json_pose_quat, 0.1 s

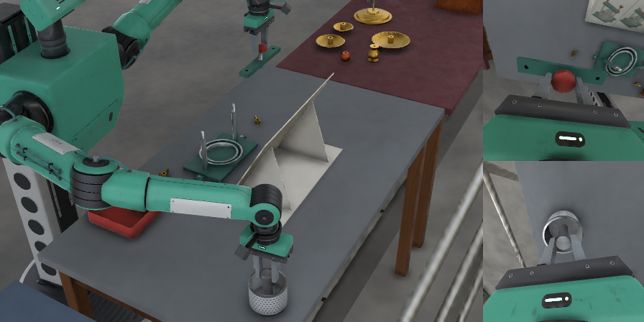R 794 -280 98, 0 0 -100, -100 0 0, 29. L 454 484 256, 0 -1 -100, -13 -99 1, 47. Camera 1230 -1259 1212, -36 72 -59, 91 41 -5
{"right": {"position": [0.794, -0.280, 0.098], "rotation": [0.002, 0.708, -0.706, -0.001], "gripper": 0.029}, "left": {"position": [0.454, 0.484, 0.256], "rotation": [0.003, 0.998, -0.063, -0.001], "gripper": 0.047}}

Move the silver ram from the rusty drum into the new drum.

{"right": {"position": [0.794, -0.280, 0.094], "rotation": [0.001, 0.708, -0.706, 0.000], "gripper": 0.069}, "left": {"position": [0.454, 0.484, 0.259], "gripper": 0.037}}
